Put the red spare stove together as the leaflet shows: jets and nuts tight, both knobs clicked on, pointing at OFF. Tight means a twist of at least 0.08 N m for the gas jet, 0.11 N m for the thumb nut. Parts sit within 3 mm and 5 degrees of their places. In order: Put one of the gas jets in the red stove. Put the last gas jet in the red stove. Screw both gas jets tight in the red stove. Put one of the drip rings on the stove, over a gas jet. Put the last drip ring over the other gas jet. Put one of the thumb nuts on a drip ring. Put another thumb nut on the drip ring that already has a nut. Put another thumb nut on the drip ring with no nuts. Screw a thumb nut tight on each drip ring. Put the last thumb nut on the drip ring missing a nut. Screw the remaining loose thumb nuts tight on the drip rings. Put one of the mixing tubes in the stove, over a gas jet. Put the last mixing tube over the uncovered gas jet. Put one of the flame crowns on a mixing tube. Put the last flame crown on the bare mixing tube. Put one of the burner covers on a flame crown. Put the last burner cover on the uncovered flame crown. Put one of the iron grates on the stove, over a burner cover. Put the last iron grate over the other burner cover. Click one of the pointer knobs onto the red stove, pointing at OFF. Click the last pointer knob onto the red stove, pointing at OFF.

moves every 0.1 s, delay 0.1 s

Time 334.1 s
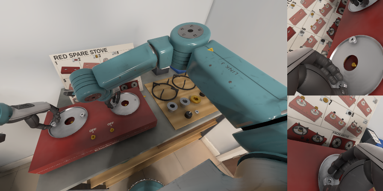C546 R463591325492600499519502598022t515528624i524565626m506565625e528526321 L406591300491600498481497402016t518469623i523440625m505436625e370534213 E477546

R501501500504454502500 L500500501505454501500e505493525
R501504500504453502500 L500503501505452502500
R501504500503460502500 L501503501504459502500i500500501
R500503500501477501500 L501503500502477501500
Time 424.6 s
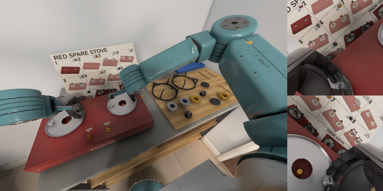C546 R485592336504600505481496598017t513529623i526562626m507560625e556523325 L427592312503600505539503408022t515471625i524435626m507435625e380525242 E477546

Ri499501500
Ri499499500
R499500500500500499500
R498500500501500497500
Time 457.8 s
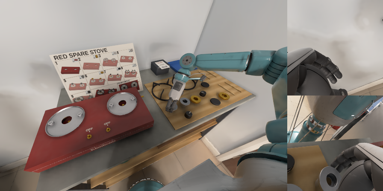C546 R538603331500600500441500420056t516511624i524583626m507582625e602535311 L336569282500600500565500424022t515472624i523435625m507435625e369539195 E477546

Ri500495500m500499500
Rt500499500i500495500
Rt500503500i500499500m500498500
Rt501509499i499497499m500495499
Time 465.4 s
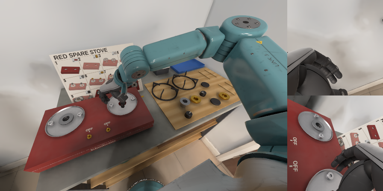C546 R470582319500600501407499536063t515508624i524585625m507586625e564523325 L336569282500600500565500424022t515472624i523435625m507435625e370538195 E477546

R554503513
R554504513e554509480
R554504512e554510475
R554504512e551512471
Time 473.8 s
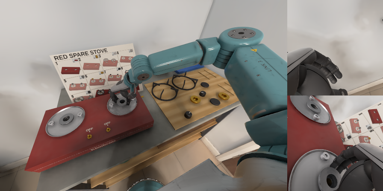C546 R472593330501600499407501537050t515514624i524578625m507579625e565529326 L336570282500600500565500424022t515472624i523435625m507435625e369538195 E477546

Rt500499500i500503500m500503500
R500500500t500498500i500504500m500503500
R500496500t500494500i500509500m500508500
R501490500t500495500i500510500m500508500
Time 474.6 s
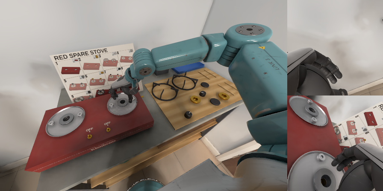C546 R475587331501600499407501537066t515507624i524588625m507588625e569527325 L336570282500600500565500424022t515472624i523435625m507435625e370538195 E477546

R547495508e545502486
R551498509i500499500e548505482
R552502509e549508478
R553503509
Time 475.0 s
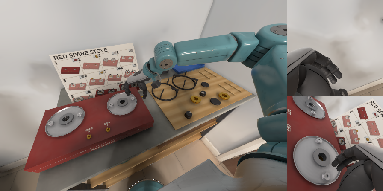C546 R493584333500600499407500537066t515507624i523587625m507587625e588526319 L336569282500600500565500424022t515472624i523435625m507435625e370538195 E477546

R553504508500500500500
R553506508
R552507510
R552507509
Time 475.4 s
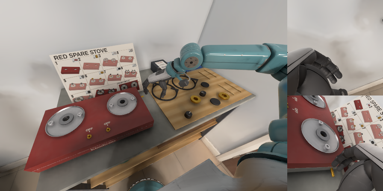C546 R515586337500600500407500537066t515507624i524587625m507587625e607533307 L336569282500600500565500424022t515472624i523435625m507435625e370538195 E477546

R552508509
R552508509
R552509509
R552509509
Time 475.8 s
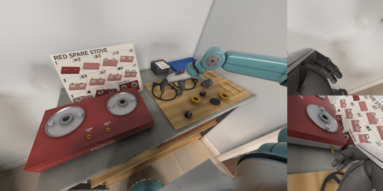C546 R537589341500600499407500537066t515507624i524587625m507587625e619540293 L336569282500600500565500424022t515472624i523435625m507435625e370538195 E477546

R552510509
R552510509
R551511510501500500500e508510479
R549512509e505509483
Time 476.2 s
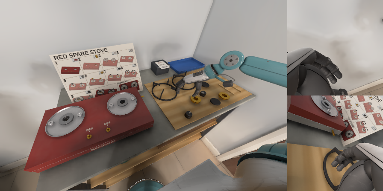C546 R559593345500600499407500537066t515507624i524587625m507587625e625543281 L336569282500600500565500424022t515472624i523435625m507435625e370538195 E477546

R541511507e504506487
R529508505e502503493
R516505502
hold
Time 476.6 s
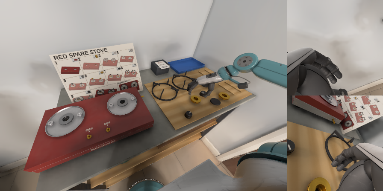C546 R576597347499600500407499536066t515507624i524587625m507587625e627546276 L336569282500600500565500424022t515472624i523435625m507435625e369538195 E477546

hold
hold
R500510500
R500519501
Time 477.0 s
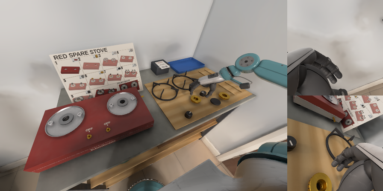C546 R578597348499600500407499537066t515507624i524587625m507587625e627546276 L336569282500600500565500424022t515472624i523435625m507435625e370538195 E477546

R500523501
R500521500
R500516500
R500509500
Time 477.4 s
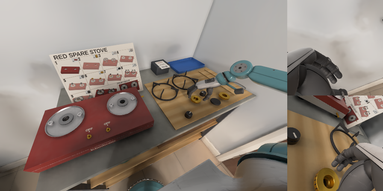C546 R578606348500600500407500537066t515507624i524587625m507587625e627546277 L336569282500600500565500424022t515472624i523435625m507435625e370538195 E477546

R500504500
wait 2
Rt500503500i500497500m500497500
Rt500506500i500494500m500495500
hold
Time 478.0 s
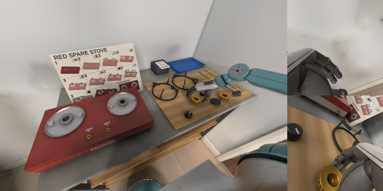C546 R578608348500600500407500537065t515507624i524586625m507587625e627546277 L336569282500600500565500424022t515472624i523435625m507435625e370538195 E477546

Rt500505500i500495500m500495500
Rt500504500i500499500m500495500
Rt500504500i500501500
Rt500503500i500498500m500499500
Rt500509500i500495500m500497500
Rt501514499i499492500m500493499
Rt501515498
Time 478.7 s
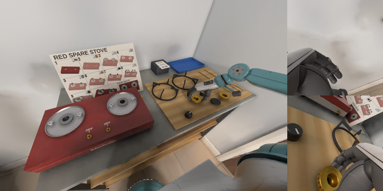C546 R578608348500600500407500537052t515514625i524581625m507581625e627546277 L336569282500600500565500424022t515472624i523435625m507435625e370538195 E477546

Rt501516497i499491499m499491498
R498495499
R495490499m500491498
R487485497
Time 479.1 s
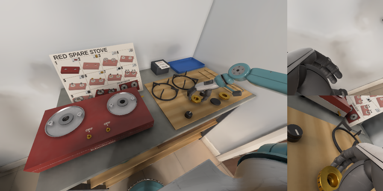C546 R577607348500600500407500537051t515515624i524580625m506581625e627546277 L336569282500600500565500424022t515472624i523435625m507435625e370538195 E477546

R477483494
R467481491
R459481489
R453482488
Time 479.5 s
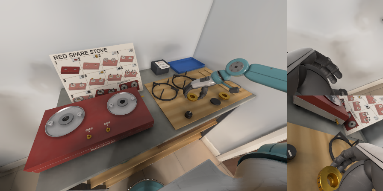C546 R567600345500600500407500537051t515515624i524580625m506580625e627545277 L336569282500600500565500424022t515472624i523435625m507435625e370538195 E477546

R449483487
R447483486
R446484486
R446485486
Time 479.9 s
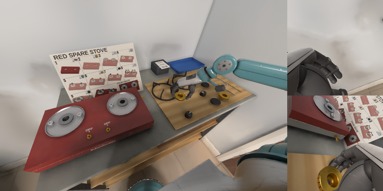C546 R545593339500600500407500537051t515515624i524580625m506580625e624543285 L336569282500600500565500424022t515472624i523435625m507435625e370538195 E477546

R446486486e479485534
R446487486e475480535
R446487486
R446488486
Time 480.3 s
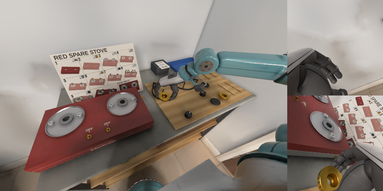C546 R522588334500600500407500537051t515515624i524580625m506580625e614536299 L336569282500600500565500424022t515472624i523435625m507435625e370538195 E477546

R446489486
R446490485
R445490485e452480528
R445490486
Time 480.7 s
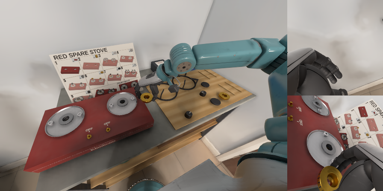C546 R500583328500600500407500537051t515515624i524580625m506580625e597529314 L336569282500600500565500424022t515472624i523435625m507435625e370538195 E477546

R446490486
R446491486
R445492486e443489511
R445493485e444488506
